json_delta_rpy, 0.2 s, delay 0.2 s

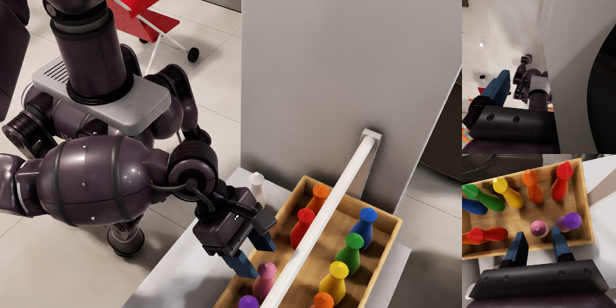R 767 -355 123, 61 -1 -79, 0 -100 1, 44. L 523 86 298, 0 0 -100, 0 -100 0, 94. Camera 927 -657 731, -37 56 -74, 84 54 -1

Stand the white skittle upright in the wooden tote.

{"right": {"position": {"x": -1.2, "y": -0.2, "z": 2.2}}, "left": {"position": {"x": 0.0, "y": -0.1, "z": 0.0}}}
